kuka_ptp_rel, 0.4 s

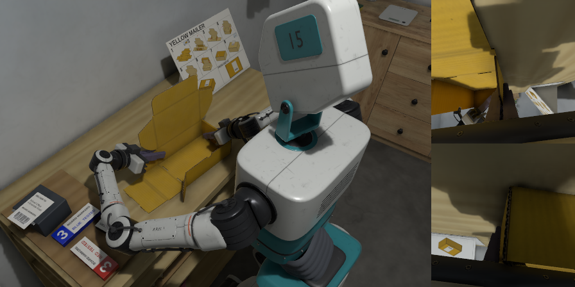R joints 63 45 -91 124 12 -80 90, 519 -157 23, 77 -1 -64, 2 100 0, 11. L joints 56 31 -56 63 116 -70 -78, 557 55 44, -2 -87 -50, 100 -1 -1, 3. Torso joints 289. Base. Camera -229 599 1025, 49 -52 -70, -73 -69 0

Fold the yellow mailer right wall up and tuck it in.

R: PTP_REL {A1 0.04, A2 -0.31, A3 -0.70, A4 -0.26, A5 -0.61, A6 0.07, A7 -1.32}
R: GRIP(22.2)
L: GRIP(0.0)
